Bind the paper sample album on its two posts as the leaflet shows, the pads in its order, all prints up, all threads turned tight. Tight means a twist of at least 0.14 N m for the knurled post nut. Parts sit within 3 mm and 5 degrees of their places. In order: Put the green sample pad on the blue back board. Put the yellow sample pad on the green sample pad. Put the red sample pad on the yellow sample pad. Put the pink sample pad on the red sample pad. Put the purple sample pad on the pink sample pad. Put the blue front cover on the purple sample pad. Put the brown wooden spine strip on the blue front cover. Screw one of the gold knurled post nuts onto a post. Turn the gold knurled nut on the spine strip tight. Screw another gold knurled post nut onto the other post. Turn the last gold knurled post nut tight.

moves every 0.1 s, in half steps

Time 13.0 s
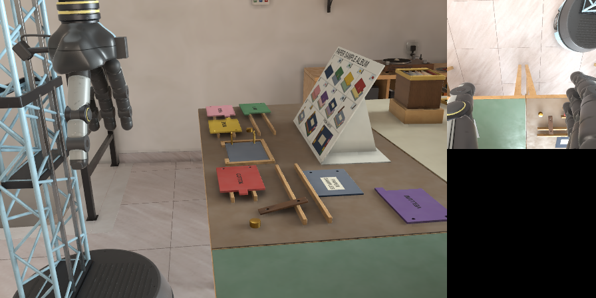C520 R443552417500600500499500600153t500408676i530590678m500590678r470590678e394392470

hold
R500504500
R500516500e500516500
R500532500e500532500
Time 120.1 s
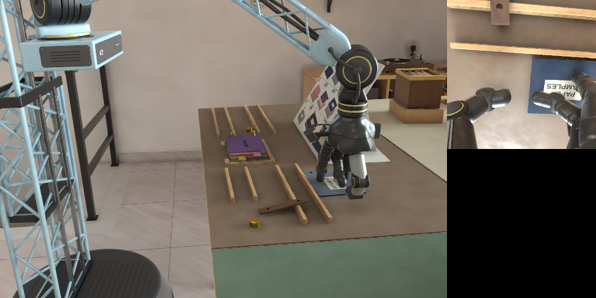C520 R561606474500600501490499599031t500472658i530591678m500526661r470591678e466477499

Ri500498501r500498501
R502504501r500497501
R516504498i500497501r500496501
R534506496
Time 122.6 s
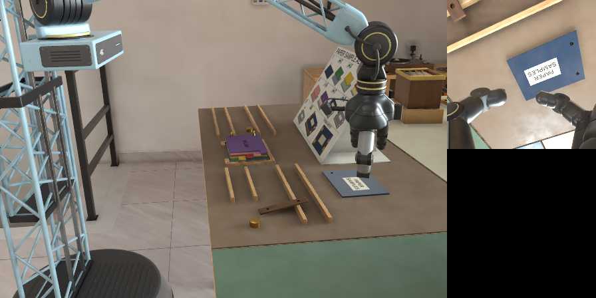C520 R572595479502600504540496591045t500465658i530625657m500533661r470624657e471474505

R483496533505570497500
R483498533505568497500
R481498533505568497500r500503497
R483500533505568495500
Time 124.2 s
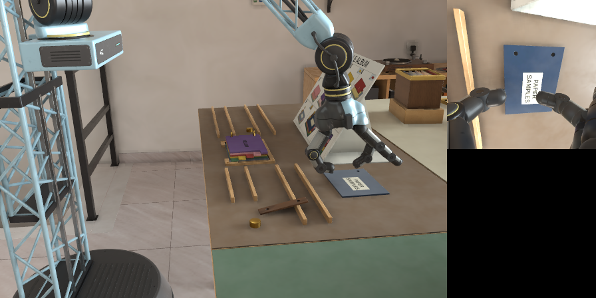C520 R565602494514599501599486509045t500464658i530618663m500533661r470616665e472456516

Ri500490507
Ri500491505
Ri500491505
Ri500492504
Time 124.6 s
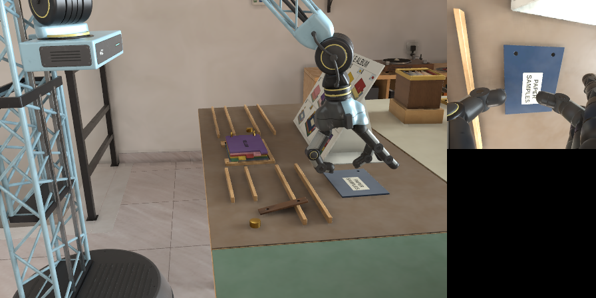C520 R565602494514599501599486509045t500464658i530604672m500533661r470610669e472456516

hold
hold
Rr500502499
hold
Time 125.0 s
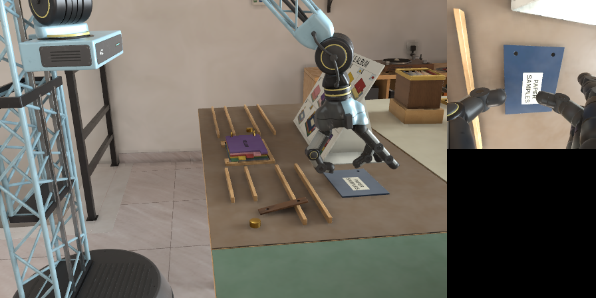C520 R565602494514599501599486509045t500464658i530600674m500533661r470610669e472456516

Rr500501499
Rr500497501
Rr500495503
Rr500493504
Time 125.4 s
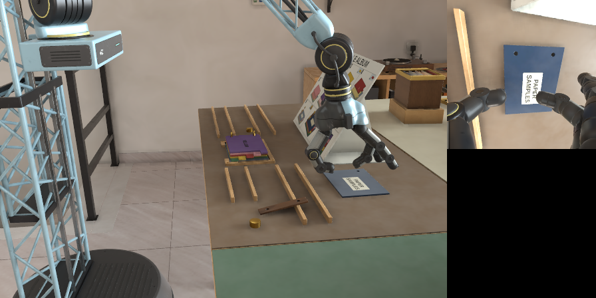C520 R565602494514599501599486509045t500464658i530600674m500533661r470607670e472456516

Rr500492504
hold
Rr500495502
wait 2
R496514499
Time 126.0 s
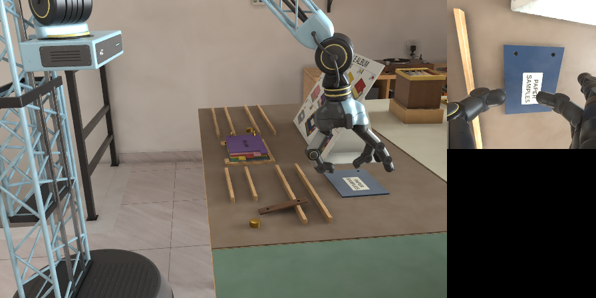C520 R565602494514599501599486509045t500464658i530600674m500533661r470598674e472456516

R492528500
R492536500
R496530499
R498524500
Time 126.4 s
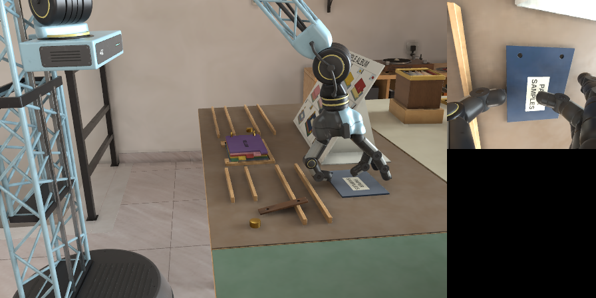C520 R564608494514599501599486509045t500464658i530600674m500533661r470598675e473460515

R500518500
R506510501
R508502500
hold
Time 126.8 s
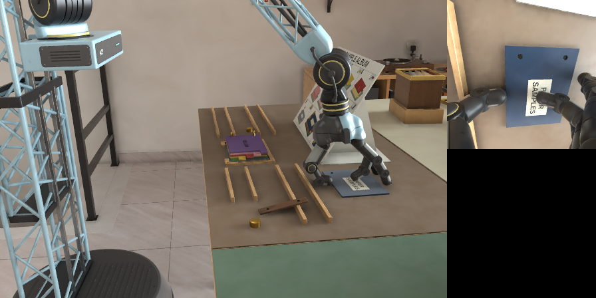C520 R564610494514599501599486509045t500464658i530600674m500533661r470598675e474462515

hold
R502500501
hold
Ri500493503r500492504
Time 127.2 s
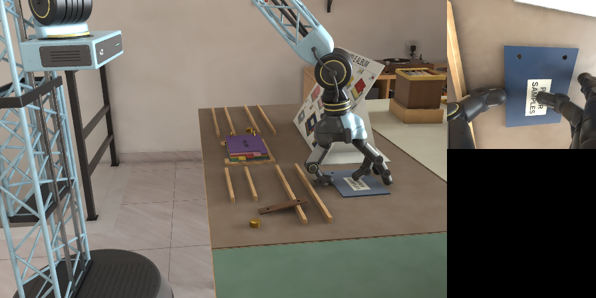C520 R565610494514599501599486509045t500464658i530600674m500533661r470598675e474462516

Ri500496501r500497501
Ri500497501
Ri500497501r500501499
Ri500496501r500499500
Rr500498500
Ri500497501r500498500
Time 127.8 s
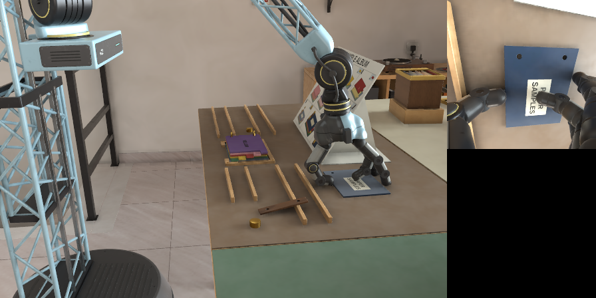C520 R565610494514599501599486509045t500464658i530592676m500533661r470593676e474462515

Ri500496501r500497500
Rr500496501
Ri500496501r500496501
R498502500i500495501r500494502
Rr500493502
hold
Rr500495502
R500502500500500502500
R500500500i500497501
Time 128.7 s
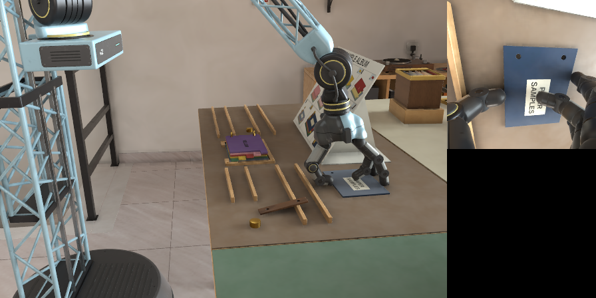C520 R565610494514599501599486509046t500463658i530589676m500533661r470589677e474462515

R500500500499500504500
R500498500499500506500
R502496501500500508500
R502494500499500513500
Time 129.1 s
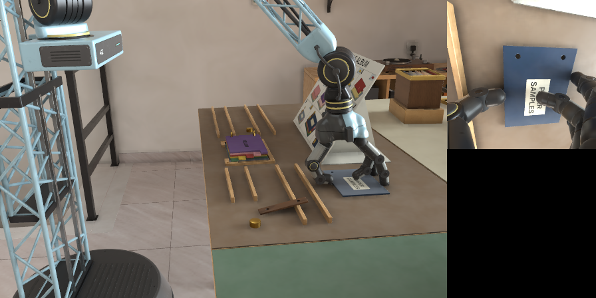C520 R565609494511599501599489509047t500463658i530589676m500533661r470589677e475463516

R504492499497500515500
R506490501498500517500
R506488501498500519500
R506488501498500519500
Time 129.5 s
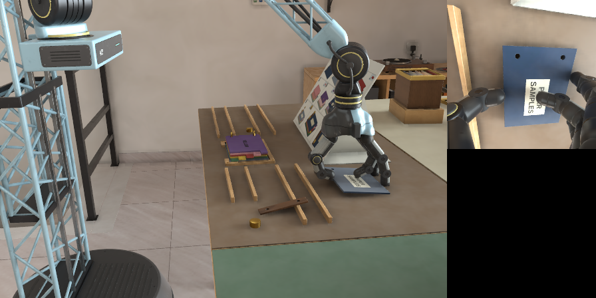C520 R566607494500600500600500510047t500463658i530588677m500533661r470588677e479466520

R504492501499500513500
hold
hold
hold
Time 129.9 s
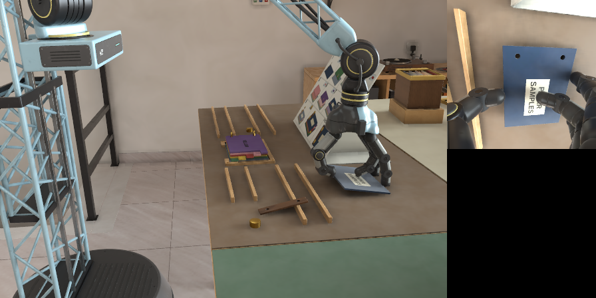C520 R566606494495600500599505510047t500462658i530588677m500533661r470588677e481468522

R484500504i500497501e494492491
R471500507i500496501
R463500509
R463500511500502502500
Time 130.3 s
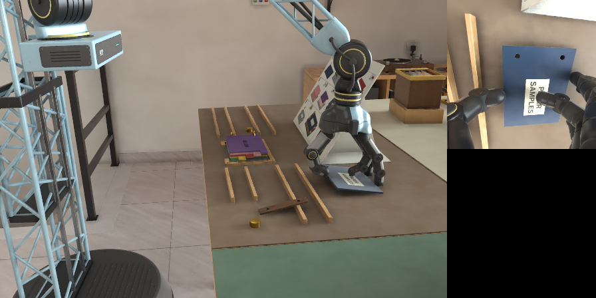C520 R562606495496600500599505510047t500463659i530587677m500533661r470588677e479464521

R462500511
R461500507
R461500507
R463502507
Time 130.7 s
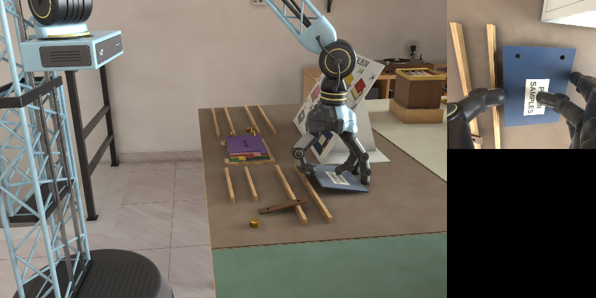C520 R554606497495600500600505509047t500463659i530587677m500533661r470588677e476458521

R460500505
R460500503
R461500501
R463498499499500506500
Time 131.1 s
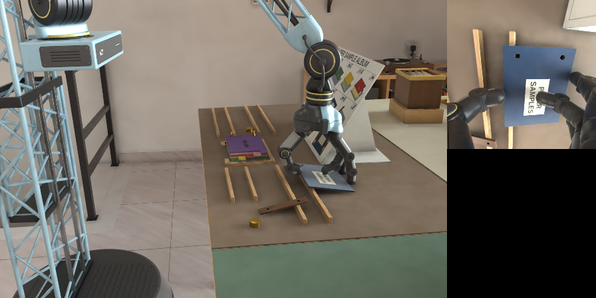C520 R546606498495600500600505509047t500463659i530587677m500533661r470588677e473452520

R462496497498500511500
R467492498499500513500
R471490499499500515500
R477490497499500515500
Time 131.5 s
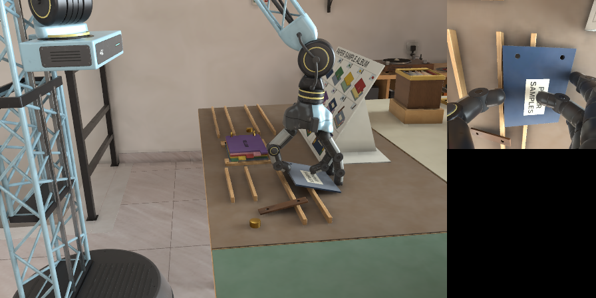C520 R539604497488599499599512509047t500463659i530587677m500533661r470588677e472450521

R481490498497500515500
R484490500497500515500i500497501
R487490499499500515500
R489492498499502515500i500497501r500497501
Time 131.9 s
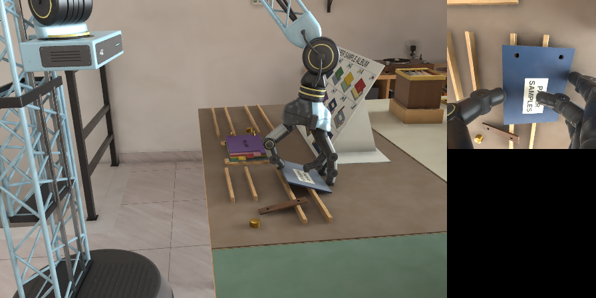C520 R535602497479598498597521509047t500463661i530585677m500533661r470586678e474451523

R491492498499500513500r500497501
R492494500498500511500
R494500499499500502500i500498500r500497501
R496504499501500494500
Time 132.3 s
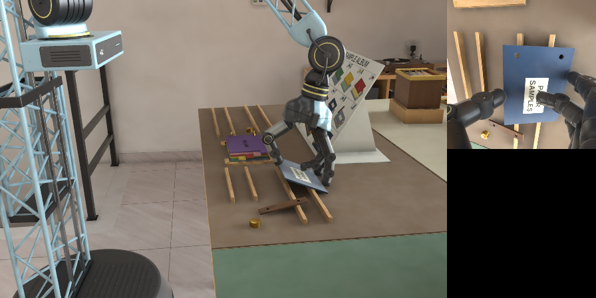C520 R534601497474596497596526508046t500464658i530583678m500533661r470585678e475451524

R494506499501500487500i500498500
R494504499503500485500i500497501r500498501
R494504499503500485500
R494504499503500485500i500497501r500497501
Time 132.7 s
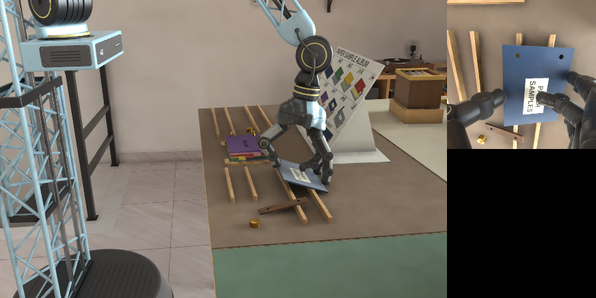C520 R533602497483599499598517509045t500464658i530581678m500533661r470584679e471447522

R494504499502500483500r500496501
R494504501502500483500i500497500
R494504499502500483500r500496501
R496504501502500483500r500496501
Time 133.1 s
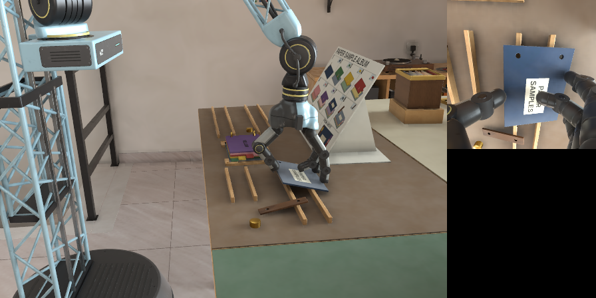C520 R532603497495600500599505509046t500464658i530578678m500533661r470581680e467443519

R496502499500502484500r500496501
R496500499501500485500r500496501
R496496501503500485500r500496501
R498492499503500487500r500496501
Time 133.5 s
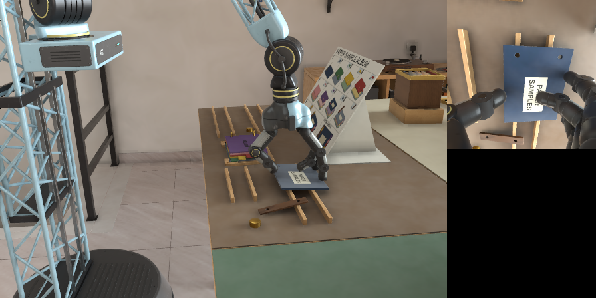C520 R532603497506600500599494509046t500464658i530578678m500533661r470577680e462440516

Rr500496501
R500496500
Rr500498500
hold
